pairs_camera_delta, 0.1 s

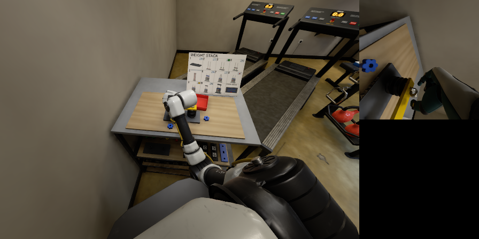R -41 -102 717, 17 -7 98, -97 -18 15, 25, tips 15 19 125, 15 75 126, 6 44 74, -10 40 66, -21 39 59. Base. Head -28 49. Camera 1506, 0 -64 -76

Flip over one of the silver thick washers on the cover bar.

position x=+2 y=+0 z=+13 rotation rx=+0.0 ry=-0.1 rz=+0.1 thumb thumb_x=+0 thumb_y=+0 thumb_z=+0 index index_x=+0 index_y=+0 index_z=+0 middle middle_x=+0 middle_y=+0 middle_z=+0 ring ring_x=+0 ring_y=+0 ring_z=+0 little little_x=+1 little_y=+0 little_z=+0 | base forward=+0 left=+0 turn_left=+0.0
